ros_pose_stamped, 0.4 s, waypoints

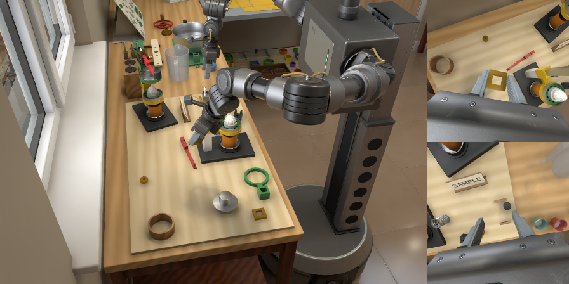R 484 -340 164, 17 0 -98, 0 -100 0, 61. L 598 192 231, 39 -31 -87, -60 -80 2, 39. Base. Camera 701 1213 1046, -12 -76 -63, -99 17 -2
right_pose: {position: {x: 0.4838, y: -0.3401, z: 0.1642}, orientation: {x: -0.996, y: -0.002, z: -0.087, w: 0.000}}
right_gripper: {position: 0.0608}
left_pose: {position: {x: 0.5976, y: 0.1921, z: 0.2310}, orientation: {x: 0.919, y: -0.302, z: 0.239, w: 0.089}}
left_gripper: {position: 0.0389}
base: {forward: 0.0000, left: 0.0000, turn_left: 0.000}

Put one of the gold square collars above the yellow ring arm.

right_pose: {position: {x: 0.4838, y: -0.3403, z: 0.1641}, orientation: {x: -0.996, y: -0.002, z: -0.087, w: 0.000}}
left_pose: {position: {x: 0.5663, y: 0.0983, z: 0.3078}, orientation: {x: 0.773, y: -0.538, z: 0.255, w: 0.220}}
left_gripper: {position: 0.0291}
